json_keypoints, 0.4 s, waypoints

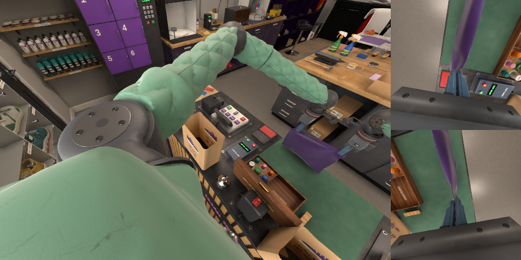R 873 -43 1106, 0 0 -100, 100 -3 0, 3. L 880 154 1073, 0 0 -100, -100 3 0, 3. Base. Head 55 50. Camera 115 64 1693, 36 53 -77, 82 -57 -1
{"right": {"points": [872.8, -43.2, 1225.6, 861.4, -42.9, 1105.6, 884.1, -43.7, 1105.6]}, "left": {"points": [880.0, 153.9, 1193.3, 868.7, 154.4, 1073.3, 891.5, 153.6, 1073.3]}, "base": [0.0, 0.0, 0.000], "head": [0.959, 0.872]}

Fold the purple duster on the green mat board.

{"right": {"points": [848.4, -42.8, 1213.4, 835.6, -42.5, 1093.4, 860.7, -43.4, 1093.4]}, "left": {"points": [855.7, 154.5, 1180.9, 843.4, 154.9, 1060.9, 867.8, 154.1, 1060.9]}}
